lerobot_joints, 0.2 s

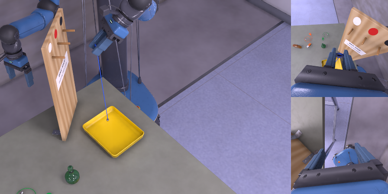R joints 17 17 95 3 -107 -165, 534 -339 131, 10 3 -99, -50 -86 -8, 94. L joints -5 55 80 40 -105 140, 710 16 466, 28 -65 -70, -92 -40 0, 24. Torso joints 789. Camera 1687 167 1316, -67 1 -74, -1 100 2
{"right_j1.pos": 16.7, "right_j2.pos": 17.0, "right_j3.pos": 95.3, "right_j4.pos": 3.4, "right_j5.pos": -107.0, "right_j6.pos": -165.3, "right_grip.pos": 100, "left_j1.pos": -5.4, "left_j2.pos": 54.9, "left_j3.pos": 79.9, "left_j4.pos": 40.2, "left_j5.pos": -104.6, "left_j6.pos": 140.0, "left_grip.pos": 25, "t1.pos": 789.0}

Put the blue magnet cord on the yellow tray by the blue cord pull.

{"right_j1.pos": 16.7, "right_j2.pos": 17.0, "right_j3.pos": 95.3, "right_j4.pos": 3.3, "right_j5.pos": -107.0, "right_j6.pos": -165.3, "right_grip.pos": 100, "left_j1.pos": -4.2, "left_j2.pos": 50.6, "left_j3.pos": 86.2, "left_j4.pos": 37.2, "left_j5.pos": -103.7, "left_j6.pos": 144.5, "left_grip.pos": 1, "t1.pos": 789.0}
